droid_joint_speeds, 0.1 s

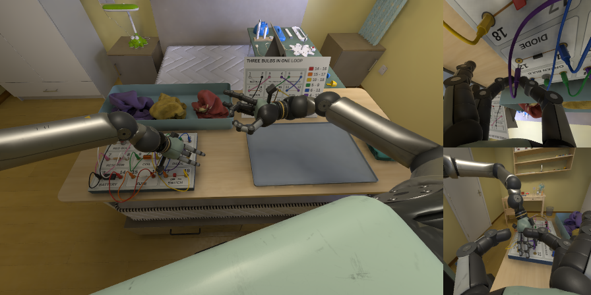R joints 17 66 -24 108 -34 52 140, 477 -173 305, 7 100 0, 100 -7 0, 18, tips 0 -19 129, 23 102 129, 0 17 130, -23 99 132. L joints 87 28 -108 104 -44 -17 19, 556 -7 94, 30 -39 -87, 76 65 -2, 5, tips 0 12 144, 23 -78 146, 0 -11 146, -23 -77 145. Torso joints 768. Base. Head -19 54. Camera 124 -25 685, 55 -19 -81, -32 -95 0

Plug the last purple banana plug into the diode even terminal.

[0.00, 0.00, 0.00, 0.00, 0.00, 0.00, 0.00, 0.86, 0.000, 0.000, 0.000, 0.000, 0.000, 0.000, 0.000, 0.000, 0.000, 0.000, 0.000, 0.000, -0.07, 0.03, 0.01, -0.04, 0.09, 0.02, -0.04, 1.00, 0.000, 0.000, 0.000, 0.000, 0.000, 0.000, 0.000, 0.000, 0.000, 0.000, 0.000, 0.000, -0.001, 0.000, 0.000, 0.00, 0.00, 0.00]
